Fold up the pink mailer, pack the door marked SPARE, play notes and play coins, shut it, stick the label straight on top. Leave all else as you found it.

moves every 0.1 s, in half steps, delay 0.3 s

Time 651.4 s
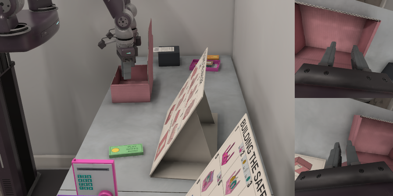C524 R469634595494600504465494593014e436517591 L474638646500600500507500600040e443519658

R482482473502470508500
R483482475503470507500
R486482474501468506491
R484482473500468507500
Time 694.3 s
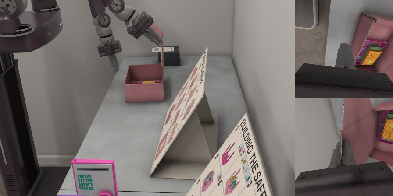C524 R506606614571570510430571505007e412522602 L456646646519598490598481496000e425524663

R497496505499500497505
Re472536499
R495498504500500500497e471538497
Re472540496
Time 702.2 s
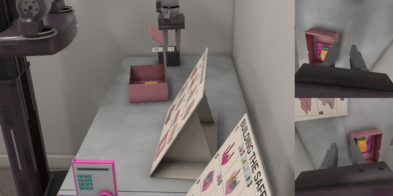C524 R514606593501600500400501500034e454514590 L514607673500600500600500500034e456512677

hold
hold
hold
hold
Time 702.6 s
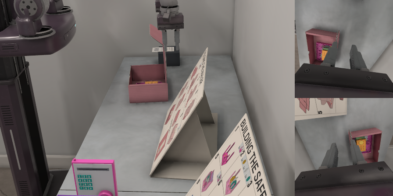C524 R516608593500600500400500500034e454515590 L516608673499600500600501500034e456513677

R480508501500500500497 L478504505500498500497
R465520503500500500495e490482501 L461512508499494497495e493494503
R469530504 L465524506e489496502
R484536502501500498495 L481538504501498498495e506514499
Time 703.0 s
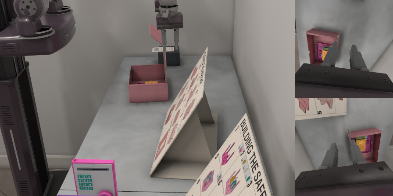C524 R512609593500600500400500500029e453515590 L512609674500600500600500501029e455512677

R496542499 L494544501500500500500e517526499
R501538498500500500486 L500538500500500500486e517524499
R500522500 L500522500500500500500
R494506501500504500500 L496506499498496499500
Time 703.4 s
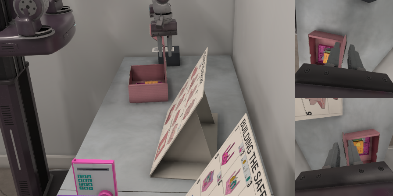C524 R509616593501600500400501500024e454516590 L509616674501600500600499503024e455513677

R484498502507524500500 L485498497493476500500
R477498506513546502500 L476498493484454502500
R475500510519556503500 L475500491478446505500
R475500512524556507500 L474502488474444507500
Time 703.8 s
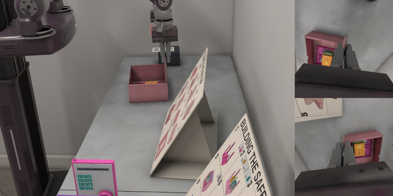C524 R509619593501600502400500507010e455517590 L508619674501600498599500510010e456514678

R476500515528554509500 L477500485475444510500
R476500518527554510500 L478500483473446511500
R477500521526556515500 L477500480474446514500
R479500522527554518500 L479500477475446517500
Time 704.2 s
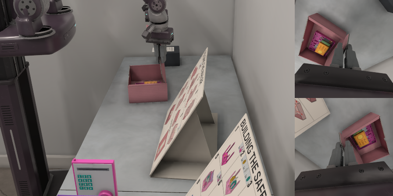C524 R504619596501598518412492546011e452515586 L503619671501598481587509549011e454513682

R480500523528552519500 L482498476472448520500
R484498525527552520500 L485498476474450521500
R486498524520554525500 L486498474480448523500
R488498526511554527500 L488498475488446526497
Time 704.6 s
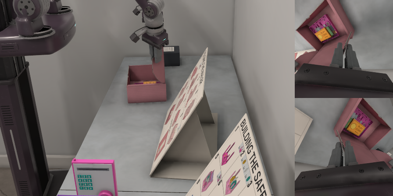C524 R500619600500593536439472574012e452515583 L499619667501593463559529576012e453513685

R490496527506554528500 L488498475493446529500
R488498526504552527500 L485500476496450528500
R472506517505534515505 L469508485496468517500
R454516508503514502500 L452518493496488502500
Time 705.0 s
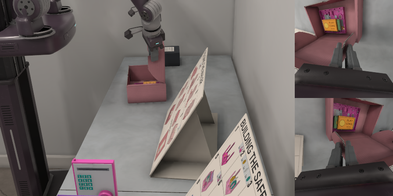C524 R498619606501590544479457588014e451514583 L497619661503590456519543588014e453512685

R447526504502504497500 L446526495498496496500
R447530504503502495500 L447532496498498496500
R453534503503502495500 L451536499498500496500
R456538502502502497500 L455538499498498496500
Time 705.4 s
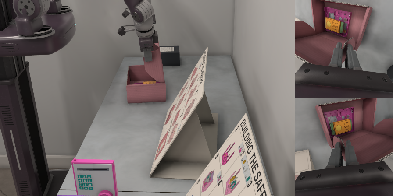C524 R490621608506589544497456590014e448512584 L490621659507589456502544590014e450510684

R458540501501502496500 L460542500498498496500
R461542501502502494500 L461544501498498496500
R464546500 L463546502498498496500
R468542498501500498500 L467544502499500497500
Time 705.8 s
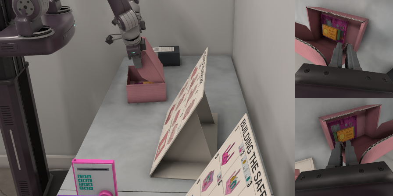C524 R480628608511589544497456590013e443515584 L480629659512589456502544590014e446513684

R481526500501500498500 L479528503
R493508500
hold
R498498499
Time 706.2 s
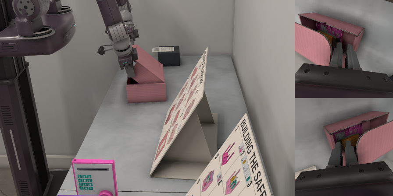C524 R474637608513588545496455589013e441521584 L474637659514589456503544590012e444520684

R499498497500500500510
R499500494500500500509 L500500500498500499496
R499500487502500501503 L500500500498500499509
R495484475
R494480480
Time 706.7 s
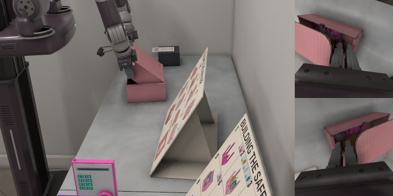C524 R474637608514589544496456590023e441521583 L473637659514588455502545589009e444520684

R497488491
hold
hold
R496468466493488496500
